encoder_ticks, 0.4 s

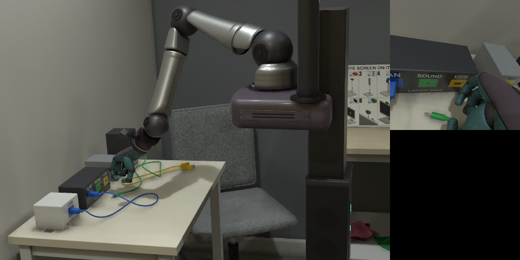R joints 25 76 29 104 20 -40 -18, 563 36 41, 12 27 -96, 92 -40 0, 11, tips 17 28 107, 17 65 108, 7 43 74, -10 40 66, -22 39 60. Torso joints 845. Base. Camera -227 1430 615, 34 -91 -25, -94 -33 -5
2330,2915,2379,3231,2270,1597,1847,11,17,28,107,17,65,108,7,43,74,-10,40,66,-22,39,60,845,0,0,2048

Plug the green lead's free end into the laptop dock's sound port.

2314,2988,2372,3166,2210,1608,1845,11,17,28,107,17,65,108,6,43,75,-10,40,66,-21,39,60,845,0,0,2048
